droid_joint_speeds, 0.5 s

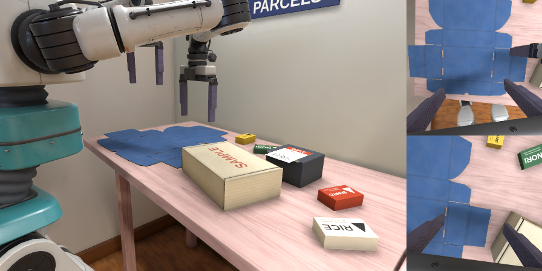R joints 107 39 -105 93 103 -85 63, 494 -201 944, 0 1 -100, -21 -98 -1, 128. L joints 109 9 -86 79 108 -100 71, 449 -4 1055, 0 0 -100, -1 -100 0, 128. Torso joints 326. Base. Camera -207 -701 1110, 80 54 -27, 56 -83 1

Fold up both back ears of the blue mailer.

[-0.32, -0.14, -0.12, -0.36, -0.15, 0.29, -0.20, 0.64, -0.29, 0.33, -0.15, -0.13, -0.30, 0.17, -0.68, 0.68, 0.000, 0.000, 0.000, 0.000]
